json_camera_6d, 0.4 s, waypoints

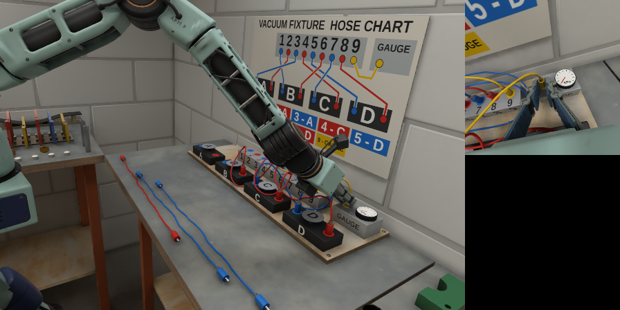R 273 105 774, 63 46 63, 53 34 -78, 14. Base. Camera 1287, 6 -93 -36
{"arm": {"position": [0.273, 0.105, 0.774], "rotation": [0.572, -0.819, 0.030, 0.526, 0.339, -0.780], "gripper": 0.014}, "base": [0.000, 0.000, 0.000]}

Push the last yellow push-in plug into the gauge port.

{"arm": {"position": [0.273, 0.104, 0.773], "rotation": [0.571, -0.820, 0.029, 0.526, 0.339, -0.780], "gripper": 0.029}, "base": [0.000, 0.000, 0.000]}
